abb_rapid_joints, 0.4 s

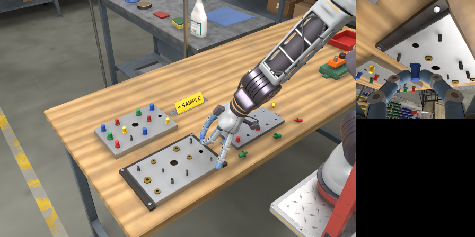R joints -37 3 146 -57 1 -49, 623 252 86, 41 30 -86, -77 63 -14, 126, tips 18 -104 128, 18 105 127, -18 12 147, -18 -14 147. Torso joints 383. Camera 73 761 757, 64 -46 -62, -59 -80 -2
MoveAbsJ [-37.5,2.9,146.3,-56.6,0.5,-49.1], vmax, fine, tool0;
g_MoveTo 126.1;
Set_thumb [18.4,-103.6,128.0];
Set_index [18.4,105.2,126.7];
Set_middle [-18.4,12.2,147.4];
Set_ring [-18.4,-14.0,147.4];
Set_torso [383.3];

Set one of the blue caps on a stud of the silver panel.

MoveAbsJ [-39.3,6.5,144.6,-72.5,-12.9,-39.6], vmax, fine, tool0;
Set_thumb [18.4,-103.5,128.0];
Set_index [18.4,105.8,126.1];
Set_middle [-18.4,6.0,145.3];
Set_ring [-18.4,-7.6,145.3];
